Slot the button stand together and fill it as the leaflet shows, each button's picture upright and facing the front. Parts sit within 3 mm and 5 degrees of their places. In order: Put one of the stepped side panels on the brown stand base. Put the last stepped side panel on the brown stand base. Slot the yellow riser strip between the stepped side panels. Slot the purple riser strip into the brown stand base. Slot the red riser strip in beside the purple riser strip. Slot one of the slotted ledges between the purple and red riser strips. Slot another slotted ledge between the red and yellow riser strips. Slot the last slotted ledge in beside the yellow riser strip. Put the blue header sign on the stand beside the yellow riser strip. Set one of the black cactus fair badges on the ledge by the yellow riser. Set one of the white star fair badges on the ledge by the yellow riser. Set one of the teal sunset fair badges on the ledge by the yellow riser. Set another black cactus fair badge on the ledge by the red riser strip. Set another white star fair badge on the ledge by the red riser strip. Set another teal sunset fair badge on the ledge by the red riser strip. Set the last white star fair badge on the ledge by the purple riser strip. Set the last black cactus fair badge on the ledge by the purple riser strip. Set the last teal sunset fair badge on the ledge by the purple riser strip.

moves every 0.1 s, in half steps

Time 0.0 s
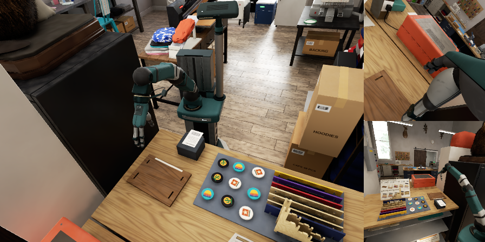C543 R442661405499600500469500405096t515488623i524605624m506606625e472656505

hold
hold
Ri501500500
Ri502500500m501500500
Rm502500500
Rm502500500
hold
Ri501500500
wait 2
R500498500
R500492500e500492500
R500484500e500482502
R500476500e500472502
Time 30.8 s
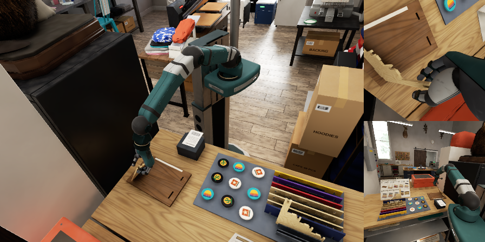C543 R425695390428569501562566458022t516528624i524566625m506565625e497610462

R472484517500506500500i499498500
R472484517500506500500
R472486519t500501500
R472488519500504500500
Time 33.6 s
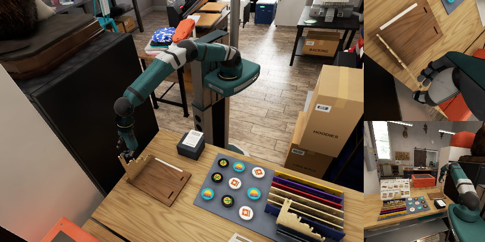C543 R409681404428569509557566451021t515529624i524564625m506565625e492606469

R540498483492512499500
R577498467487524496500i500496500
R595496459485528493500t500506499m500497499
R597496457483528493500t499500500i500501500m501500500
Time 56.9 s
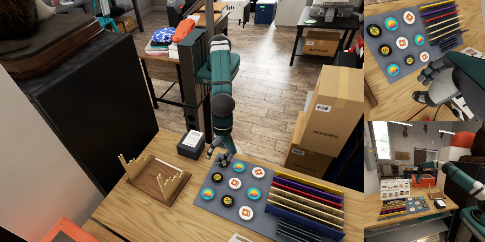C543 R514669372439578486579559480021t516529624i524565625m507564625e527606470

B500500570
B500500564
B500500557
B500500548
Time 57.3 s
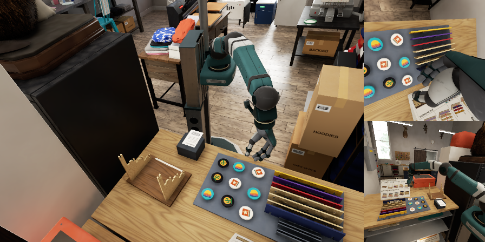C543 R548669374442578474581559496021t516529624i524565625m507564625e543605473

R500500500 B500500536
B501500525
R496498499 B501500513
B504500503
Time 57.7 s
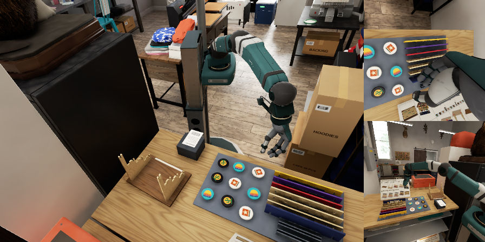C543 R559669376444578471581559501021t516529624i524565625m507564625e550605475

R498500500 B514500499
B527500500
B540500501
B550500502
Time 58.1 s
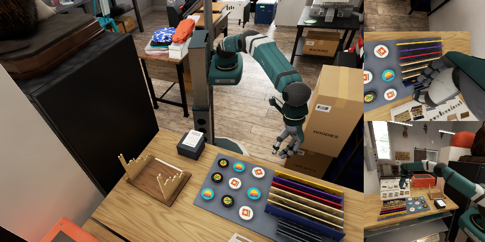C543 R572669373444578471581559500021t516529624i524565625m507564625e560605473

B556500502
B560500502
B561500501
B557500501
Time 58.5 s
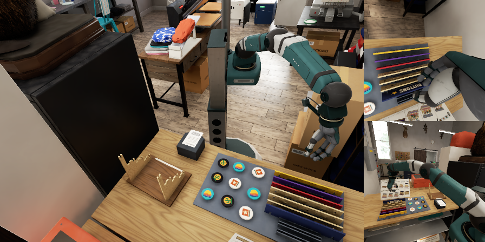C543 R599669368444578471581559501021t516529624i524565625m507564625e586605468

B551500501
B542500501
B531500500
B517500500
